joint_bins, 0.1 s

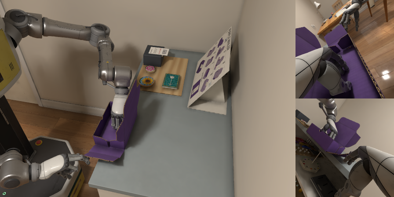R joints -8 38 -17 130 33 -32 1, 525 -227 804, 49 32 -81, 67 45 59, 89, tips 10 0 134, 26 105 136, 7 105 135, -10 43 70. L joints 61 42 -65 101 83 -54 -18, 620 29 818, 0 0 -100, -13 99 0, 30, tips 15 -27 133, 25 -74 135, 7 -71 134, -11 -45 62. Torso joints 663. Base. Camera 930 -694 1689, -17 72 -68, 98 22 -1

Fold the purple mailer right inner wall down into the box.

138 140 126 130 143 122 128 142 129 132 127 128 125 128 128 126 128 128 128 127 128 128 128 128 128 128 128 37 128 128 128 128 128 128 128 128 128 128 128 128 128 128 128 128
